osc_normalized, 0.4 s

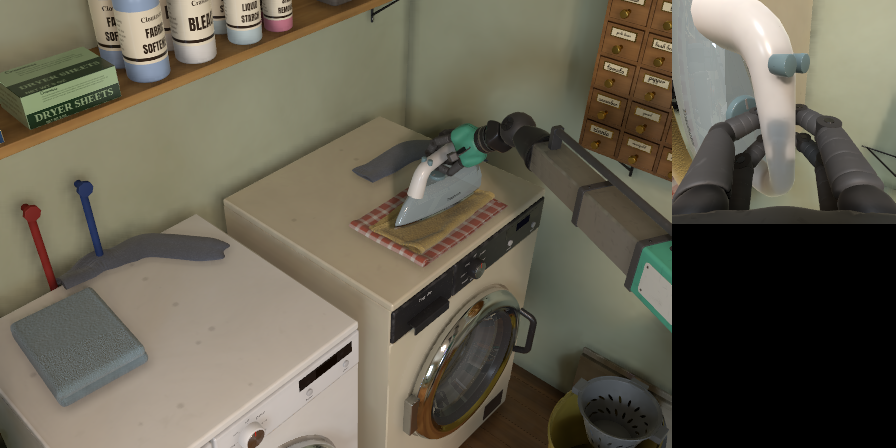R 944 -349 160, 82 4 -58, 57 3 82, 0, tips 18 -12 145, 18 -4 142, -18 4 145, -18 -5 145. Camera 73 839 1062, 57 -56 -60, -71 -70 -2

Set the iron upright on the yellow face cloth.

[-0.002, 0.001, -0.190, 0.000, 0.005, 0.001, 1.00, 0.000, 0.000, 0.000, 0.000, 0.000, 0.000, 0.000, 0.000, 0.000, 0.000, 0.000, 0.000]
